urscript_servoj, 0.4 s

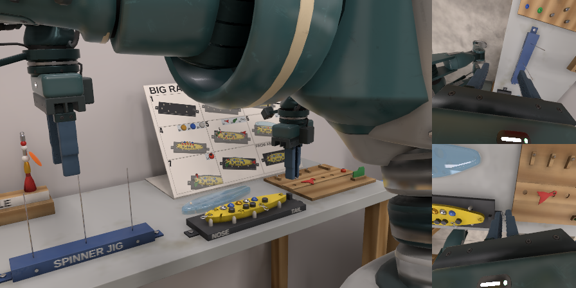R joints 53 46 -66 111 -115 95 41, 410 -192 63, 0 0 -100, 31 -95 0, 10. L joints 120 81 -116 132 -84 89 -40, 323 316 201, 0 0 -100, 100 0 0, 63. Torso joints 428. Base. Camera -233 405 341, 83 -50 -23, -52 -85 -3
servoj([0.9281, 0.8004, -1.1521, 1.9383, -2.0018, 1.6534, 0.7150]) # right
rq_move(232) # right
servoj([2.0882, 1.4070, -2.0224, 2.2957, -1.4725, 1.5620, -0.6976]) # left
rq_move(109) # left
set_torso([0.428])
set_base([0.000, 0.000, 0.0000])

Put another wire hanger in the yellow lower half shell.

servoj([0.9917, 0.5133, -1.2326, 1.8604, -2.0479, 1.7278, 0.8802]) # right
rq_move(238) # right
servoj([2.0865, 1.4077, -2.0238, 2.2963, -1.4748, 1.5598, -0.6977]) # left
set_torso([0.429])
